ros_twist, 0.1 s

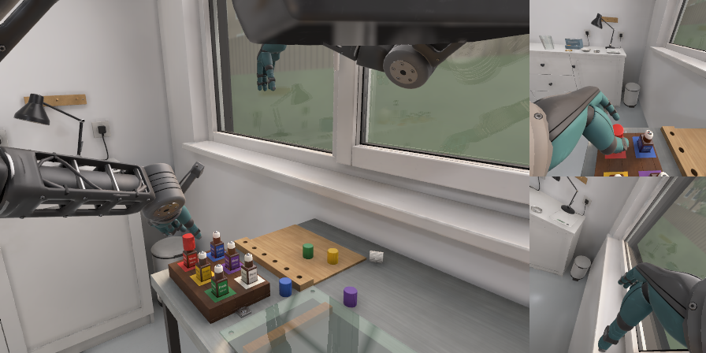R 672 -45 420, 0 0 -100, 100 1 0, 96, tips 15 -12 123, 21 106 124, 4 106 125, -13 107 122. L 402 223 116, 34 -48 -81, -83 -56 -1, 24, tips 15 -20 124, 15 -74 125, 6 -44 69, -10 -41 61. Camera -325 234 432, 93 -25 -27, -26 -96 -3

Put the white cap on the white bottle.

right_twist: {linear: {x: 0.000, y: 0.000, z: 0.000}, angular: {x: 0.00, y: 0.00, z: 0.00}}
right_gripper: {position: 0.096}
right_thumb: {thumb_x: 0.000, thumb_y: 0.000, thumb_z: 0.000}
right_index: {index_x: 0.000, index_y: 0.000, index_z: 0.000}
right_middle: {middle_x: 0.000, middle_y: 0.000, middle_z: 0.000}
right_ring: {ring_x: 0.000, ring_y: 0.000, ring_z: 0.000}
left_twist: {linear: {x: -0.020, y: -0.183, z: 0.101}, angular: {x: 0.24, y: 0.12, z: -0.83}}
left_gripper: {position: 0.024}
left_thumb: {thumb_x: 0.000, thumb_y: 0.000, thumb_z: 0.000}
left_index: {index_x: 0.000, index_y: 0.000, index_z: 0.000}
left_middle: {middle_x: 0.000, middle_y: -0.001, middle_z: 0.016}
left_ring: {ring_x: 0.000, ring_y: 0.000, ring_z: 0.028}
